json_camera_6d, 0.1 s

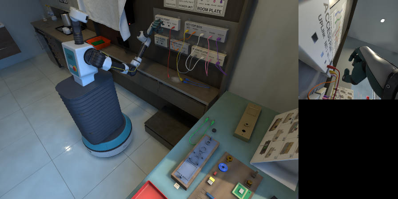R 114 -564 1270, 91 28 -30, -7 -61 -79, 15, tips 17 26 106, 17 68 108, 6 43 73, -10 41 63, -22 40 57. Base. Camera 1643, -7 -73 -68
{"arm": {"position": [0.114, -0.564, 1.270], "rotation": [0.405, -0.741, 0.535, -0.073, -0.610, -0.789], "gripper": 0.015, "thumb": [0.017, 0.026, 0.106], "index": [0.017, 0.068, 0.108], "middle": [0.006, 0.043, 0.073], "ring": [-0.010, 0.041, 0.063], "little": [-0.022, 0.040, 0.057]}, "base": [0.000, 0.000, 0.000]}

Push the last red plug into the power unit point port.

{"arm": {"position": [0.097, -0.546, 1.238], "rotation": [0.356, -0.807, 0.471, -0.037, -0.516, -0.856], "gripper": 0.016, "thumb": [0.017, 0.026, 0.106], "index": [0.017, 0.068, 0.108], "middle": [0.006, 0.043, 0.074], "ring": [-0.010, 0.041, 0.065], "little": [-0.022, 0.040, 0.059]}, "base": [0.000, 0.000, 0.000]}
